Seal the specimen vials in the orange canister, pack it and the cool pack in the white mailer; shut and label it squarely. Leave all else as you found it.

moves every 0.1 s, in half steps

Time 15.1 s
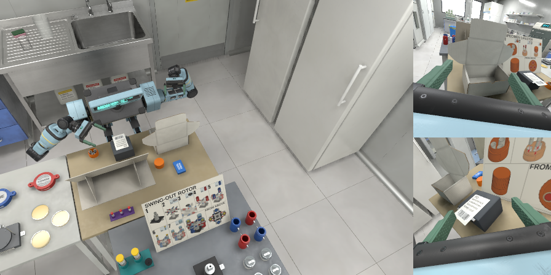C551 R359833506592529475471509405110e254868502 L466811582509508401400503492110e486874665

R500500500500500500496
R493506498500498506500
R480514497501496513490
R463522494501494521500
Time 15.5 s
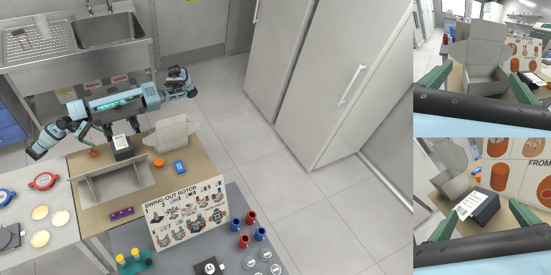C551 R356835506591535477472508404099e252867503 L466811582509508401400503492110e486874665

R451530492501490530492
R446536491504488535500
R444536491504488535493
R442536492502490537500
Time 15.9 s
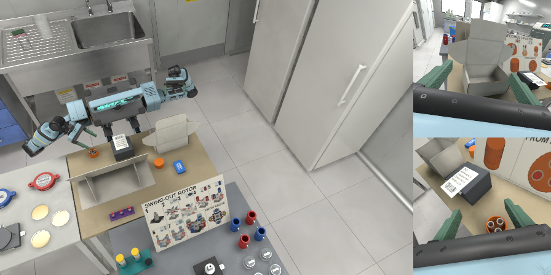C551 R345843504581557485479503402084e246865508 L466811582509508401400503492110e486874665

R442536492502490537496
R449532491502490531500
R459526492502492525500
R475516497501496516500
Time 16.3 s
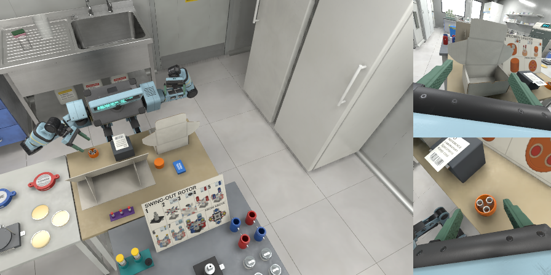C551 R335849502568573490485500401080e243863510 L466811582509508401400503492110e486874665

R490506498
R497502500500500503500
hold
hold
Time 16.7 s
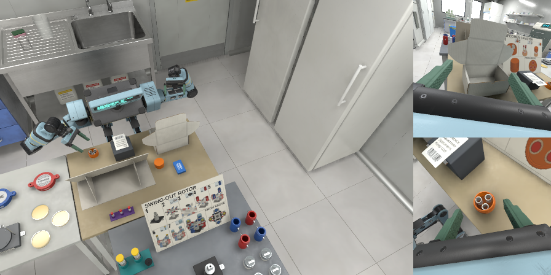C551 R334849502566574490486500401080e243863510 L466811582509508401400503492110e486874665

R501502499
R506516497
R510534496
R517544495
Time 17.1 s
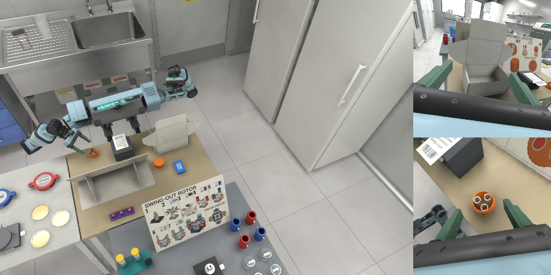C551 R335854502566574490486500401080e242864511 L466811582509508401400503492110e486874665

R521546493
R524544493
R526540495
R525534498
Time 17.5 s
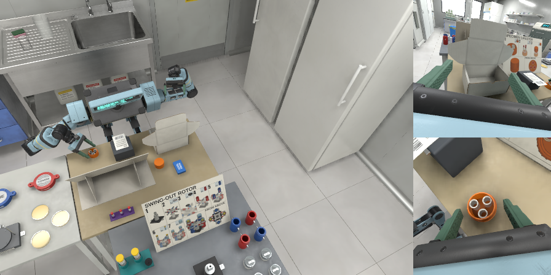C551 R341863500566574490486500401080e242868511 L466811582509508401400503492110e486874665

R523528498
R513518499
hold
hold
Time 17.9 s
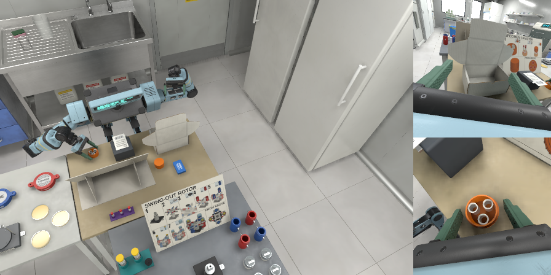C551 R343866500566574490486500401080e244870510 L466811582509508401400503492110e486874665

R500500500500500500466
hold
hold
hold
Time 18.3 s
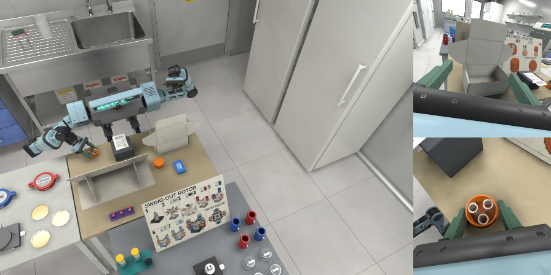C551 R343866500566574490486500401059e244870510 L466811582509508401400503492110e486874665

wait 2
R500496500 L500498500
R500488500e501492501 L499490501e501492496
R499478501e501482504 L499478504e501482496
R499468501e501472504 L499468504e500472500
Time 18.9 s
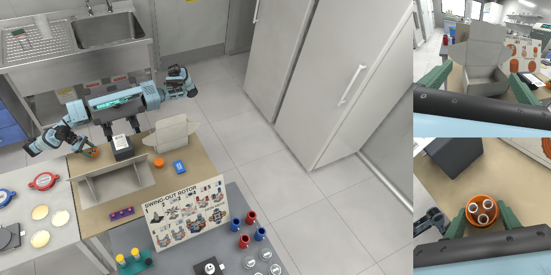C551 R343863500566574490486500401059e244868510 L465808583509507401400503492110e487872664

R499460501e501466504 L500462503e499462501
R500452500499500499500e504458504 L500452500499500499500e500454503
R500444500e510460499 L499444501e503444500
R500454500e508464500 L500454500e501452501
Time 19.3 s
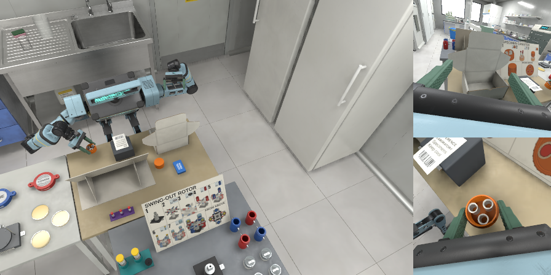C551 R343853501567574490486500401059e245860511 L465798583509507401400504492110e487862664

R500460500e506464503 L500460500e500458503
R500466500e501466507 L500468500e496468504
R500464500e501464507 L500464500e496464504
R500460500e501460507 L500458500e497460506
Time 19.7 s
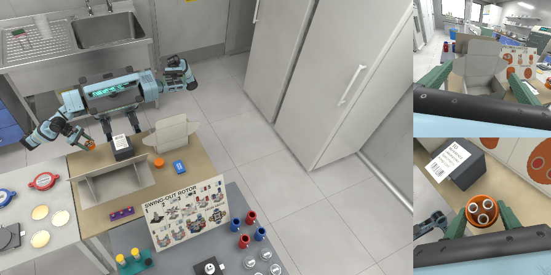C551 R343845501567574490486500401059e246852512 L465790583509507401400504492110e486854665

R500458500e503460506 L500456500e499456504
R500456500e504458504 L500458500e499456504
R500458500e501460504 L500460500e499460504
R500462500e501464504 L500462500e497462503
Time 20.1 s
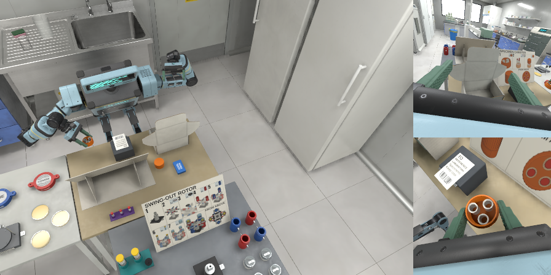C551 R343837501567574490486500401059e246844513 L465782583509507401400504492110e486844666

R500464500e501462504 L500462500e497464503
R500466500e501464504 L500464500e497466503
R499462499e503464503 L501462499e499462501
R499458499e504462501 L501460499e499460501
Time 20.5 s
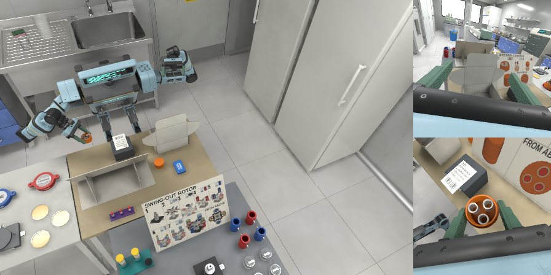C551 R343828501567574490486500401059e247836514 L465773583509507401400504492110e486836666

R500460500e504462501 L500460500e499460501
R501462499e504462501 L500462500e499460501
R501464499e503464503 L500464500e500462500
R500464500e503464503 L501462499e500462500
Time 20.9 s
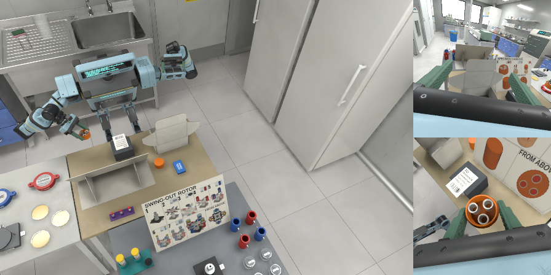C551 R343820500567574490486500401059e247828514 L465765583509507401400504492110e486827667

R500462500e504464501 L501462499e500462500
R500462500e504464501 L500462500e501462499
R500466500e504466501 L500464500501500501500e500464497
R500472500501500501500e500466506 L501470499e499472496
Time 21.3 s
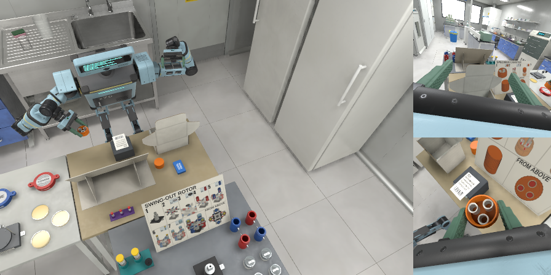C551 R343811500567574490486499401059e248821515 L465756583509507401400504492110e486819666

R499482499e497474506 L500482497e499484496
R501492499 Le500494494
hold
R500498500
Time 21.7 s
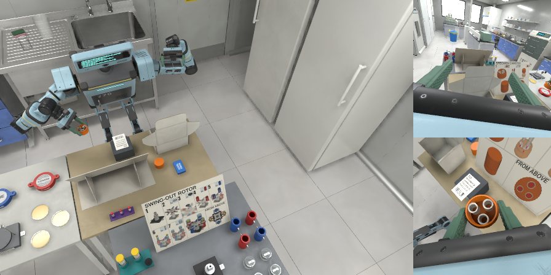C551 R343810500566574491486500401059e248817516 L465754582509508401400503492110e486817665

hold
hold
R504490496497496491500
R512482489497492483500
R516476485498490475500
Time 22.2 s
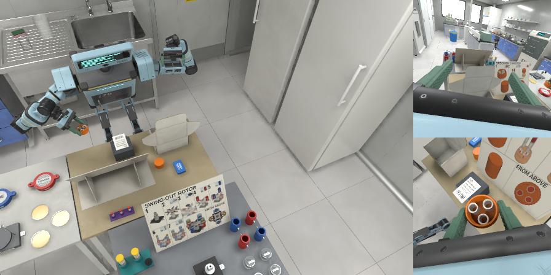C551 R344808499569571491488500401059e247818516 L465754582509508401400503492110e486817666

R517474480495486469500
R510488476495486466500
R499510473498486466500
R479546473503488472500e451528556
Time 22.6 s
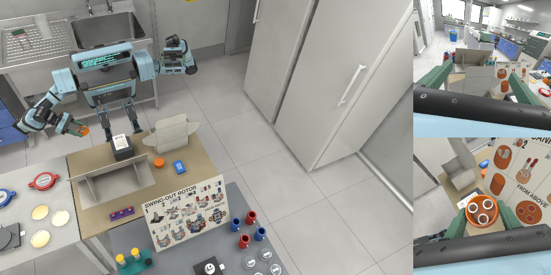C551 R346806494586551498499499400059e245826521 L465754582509508401400503492110e486817666

R462576475506492480500e428498570
R451592481507498490500e435494568
R448592486510500496500
R446580496508504500500
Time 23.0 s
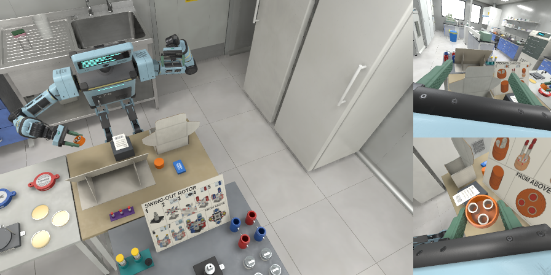C551 R338821490590542503502504400059e232827535 L465754582509508401400503492110e486817666

R446564505507508502500 L501500499
R443554513506508500500
R437548519506510500500
R432542521506514503500
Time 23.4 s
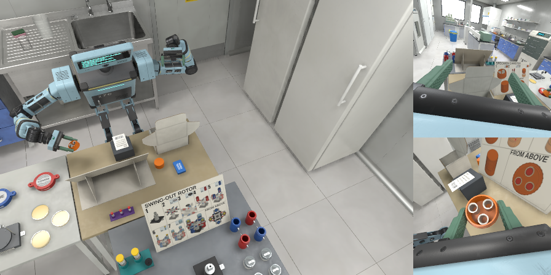C551 R326834491591542500496509400059e226833549 L466754582509508401400503492110e486817666

R423538530507518504500
R412536538507522504500
R403532544504524504500
R403524546504526504500
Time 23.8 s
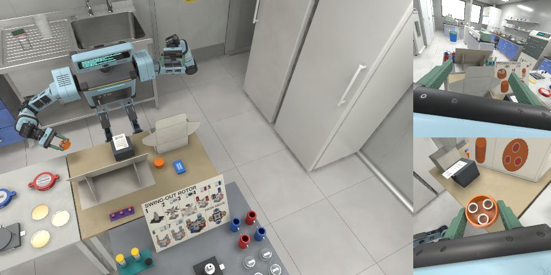C551 R306843499589544486479512403059e225843572 L465754582509508401400503492110e486817666

R404520551506526506500
R404516554506526506500
R404512554504526504500
R404508554504528504500
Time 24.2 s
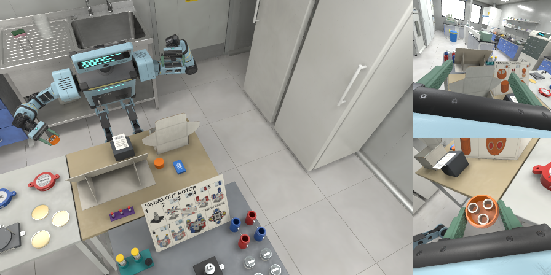C551 R287846508584548472462514409059e229848597 L466754582509508401400503492110e486817666

R404506556504528504500
R407502559504528504500
R408498561506530506500
R410494562506530506500
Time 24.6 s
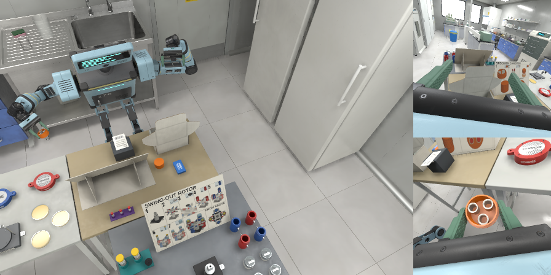C551 R264846522572552455440514421059e236846617 L465754582509508401400503492110e486817666

R413486565506530506500
R415480568506530509500
R422472572506530509500
R431464575507530507500
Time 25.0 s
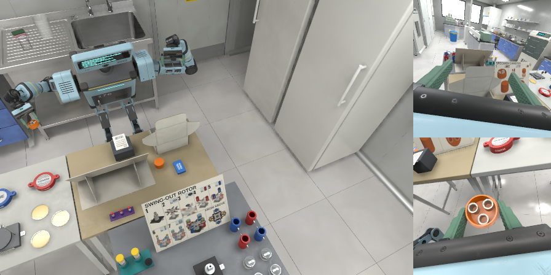C551 R245841536557558442424512437059e243841632 L465754582509508401400503492110e486817666

R442452575507530510500
R456440576508528511500
R470430576508526511500
R483422575508522511500
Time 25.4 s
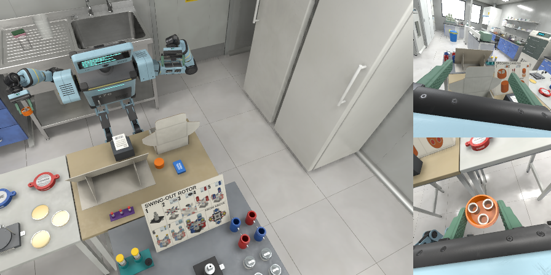C551 R235829553538566435411508455059e251830645 L465754582509508401400503491110e486817666

R492420572508520511500
R493420571508520511500
R493428562510518510500
R495442549507516507500
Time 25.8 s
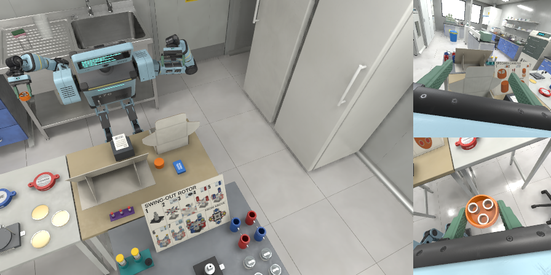C551 R233812567522573435405502469059e258816654 L466754582509508401400503491110e486817666

R497464531504510504500
R497486511
hold
hold
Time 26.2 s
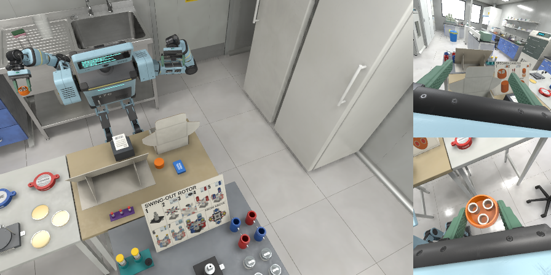C551 R233807571518574436404500474059e260813656 L465754582509508401400503492110e486817666

hold
hold
B500502500
B500504499
B500505498
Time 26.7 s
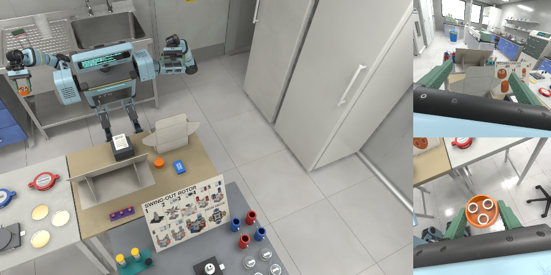C551 R233807572518574436404500474059e261813656 L466754582509508401400503492110e487817666

B500507498
B500509498
B500511498
B500512497
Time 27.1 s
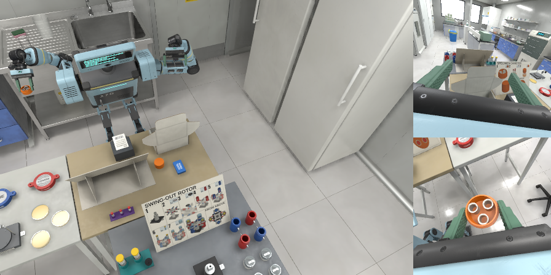C551 R236807574518574435403500474059e264813658 L469754583508508401400503492110e490817666

B500513497
B500515496
B501517496
B501519496
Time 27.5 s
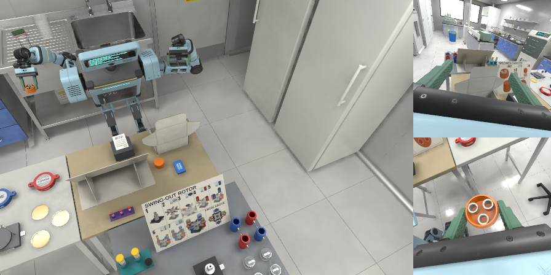C551 R241807578517574435403500475059e271813662 L474754585507508401400503493110e496817667

B500521496
B500522495
B500523494
B501524494
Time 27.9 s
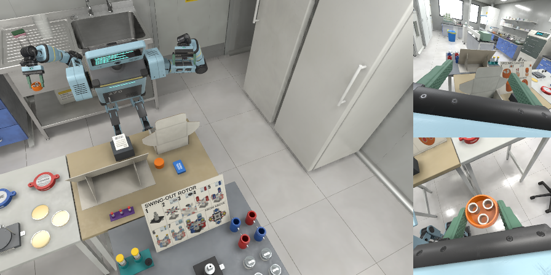C551 R248807583516574435403500476059e280813667 L481754586506508400400503495110e505817669

B501526494
B500528494
B500529493
B501530493
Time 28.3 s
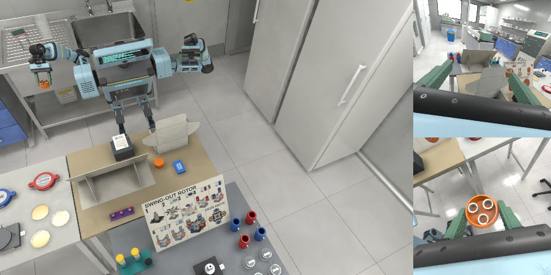C551 R258807589515574435402500478059e291813673 L491754588504508400400503496110e517817671

R500500500 B501531492
B500532492
B500533492
B501534492
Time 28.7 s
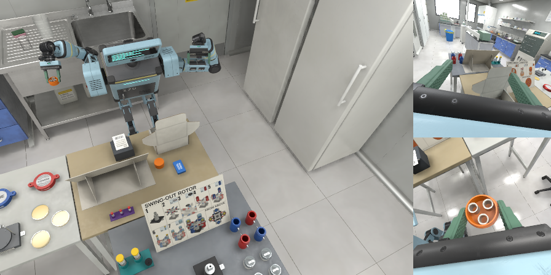C551 R271807598513574434402500481059e305813680 L504754591501508400400503499110e531817672

B501535492
B501536492
B501538491
B501538491
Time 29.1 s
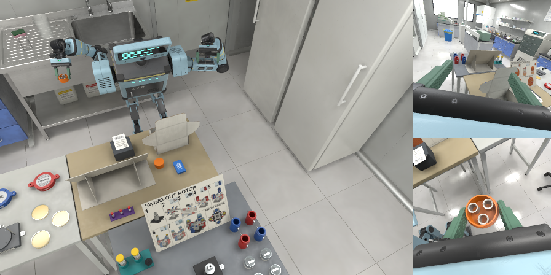C551 R285807606511574434401500483059e321813687 L517754593499508400400503502110e546817674

B500539491
B500539491
B501540490
B501540490
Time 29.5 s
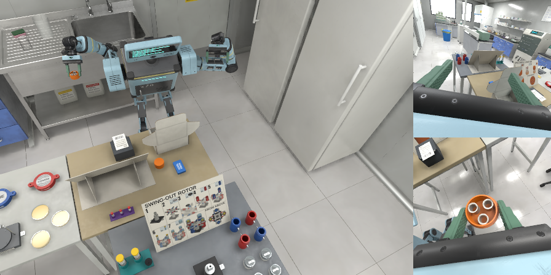C551 R300807614510574434401500486059e338813695 L532754595496508400400503504110e563817675

B501540491
L500500500 B501541491
B501541490
B501541490
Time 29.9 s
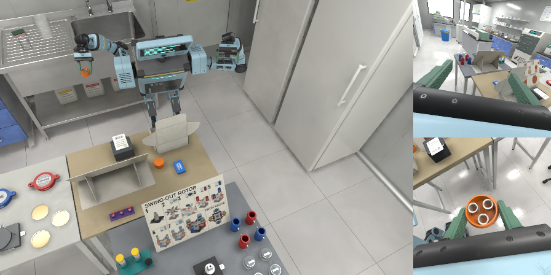C551 R315807623508574434401500489059e356813702 L547754597493508401400503507110e580817676

B501541490
B501542490
B500542490
B500542490
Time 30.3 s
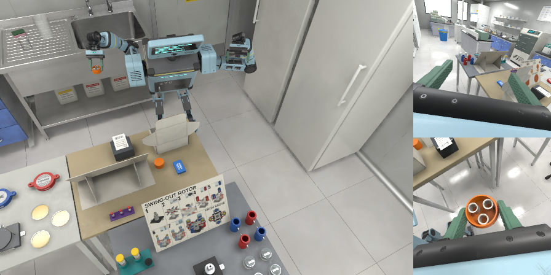C551 R332807631506574433400500492059e375813709 L563754598490508401401503510110e598817676

B501541491
B501540491
B501540490
B501540490
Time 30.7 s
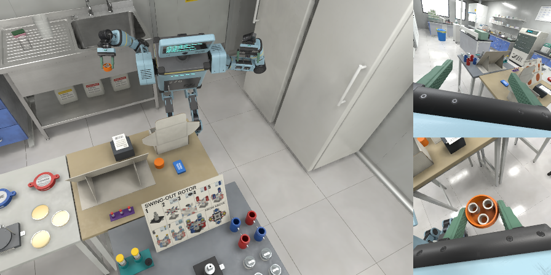C551 R348807638504574433400500495059e393813715 L578754599487508401401503513110e616817676

B501540491
B501539491
B501539491
B500538491
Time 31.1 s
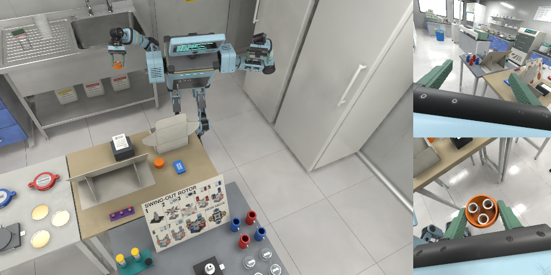C551 R364807645502574433400500498059e411813720 L593754599484508402401503516110e633817675

B500537491
B501536491
B501535492
B501534492
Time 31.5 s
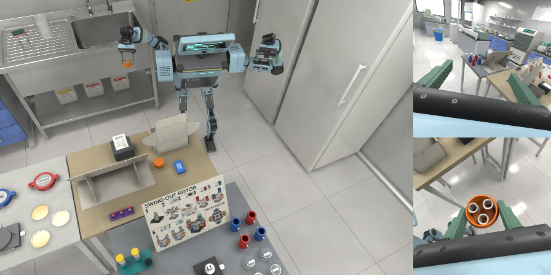C551 R379807651500574433400500500059e428813725 L606754599482508402402503518110e648817674

B500533492
B500532492
B500531493
B501530493
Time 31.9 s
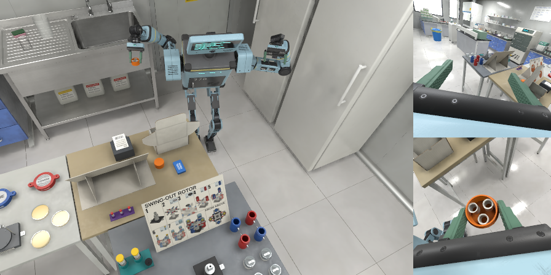C551 R392807656499574433400500503059e443813729 L618754599480508402402503521110e662817673

B501529493
B501527494
B500526494
B500525494
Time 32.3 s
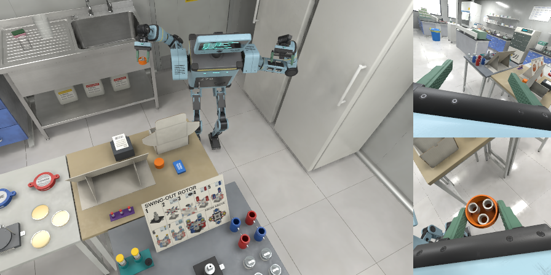C551 R402807659497574433400500504059e456813732 L628754598478508403403503522110e674817671

B500523494
B501522495
B501520496
B500518496
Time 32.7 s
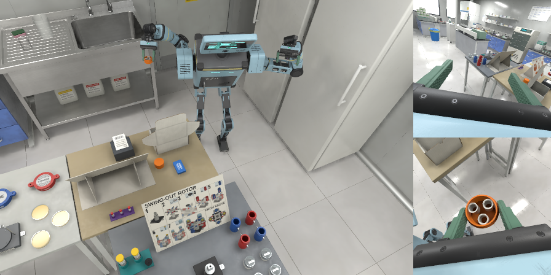C551 R413807663496574433400500506059e466813734 L637754598476508403403503524110e683817670

B500517496
B500515496
B500514497
B500512497
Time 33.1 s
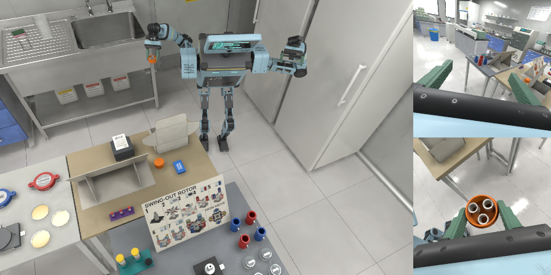C551 R419807665495574433400500507059e474813735 L643754597475508403403503525110e689817669

B500511497
B500509498
B500507499
B500505499
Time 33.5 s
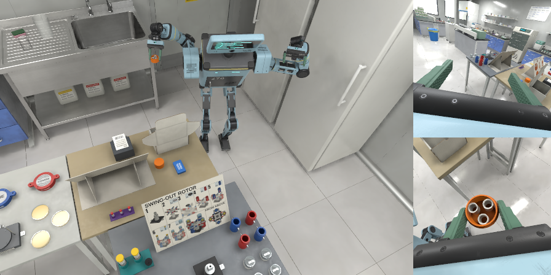C551 R423807666495574433400500508059e478813736 L646754597475508404403503526110e693817669

hold
B500501499
B504503500
B513509501
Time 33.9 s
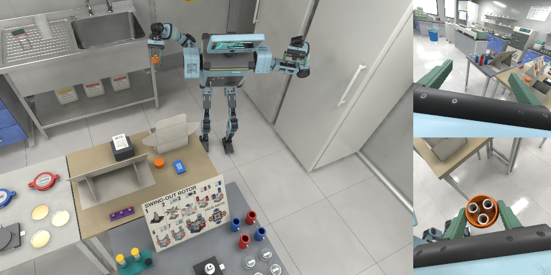C551 R424808666495574433400501508059e479813736 L647754597474507404404504526110e694817668

B525517502
B535525502
B543530502
B546531502
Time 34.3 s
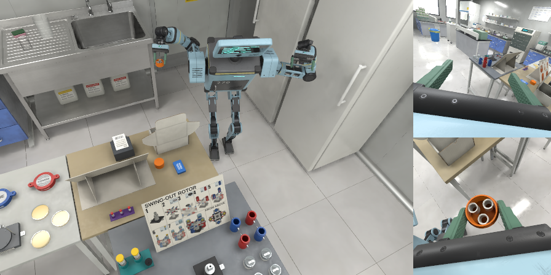C551 R435807652495574433400500507059e490813723 L658754585475508403403503525110e705817656

B545530502
B540528502
B533524502
B524517502
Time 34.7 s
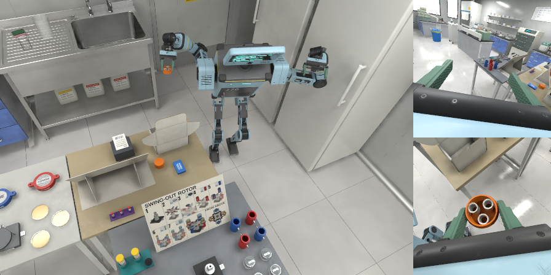C551 R450807635496574433400500507059e503813706 L673754568475508403403503525110e719817641

B512508501
hold
B500500500
hold
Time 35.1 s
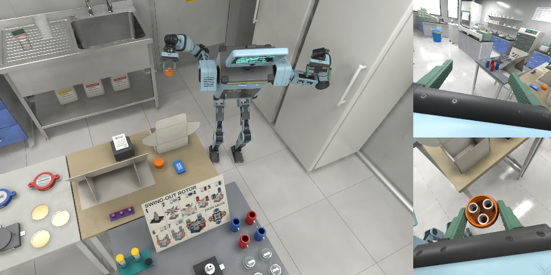C551 R451808632496574433400501507059e506813703 L675754566476507403403504525110e722817638

B502502500
B504502500
B505503500
B505503500
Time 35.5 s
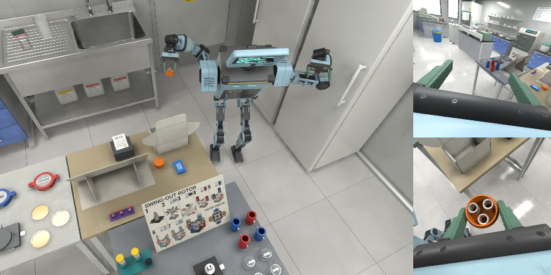C551 R453807631496574433400500507059e506813702 L676754565476508403403503525110e723817637

B505504500
B506504500
B507505501
B507505501
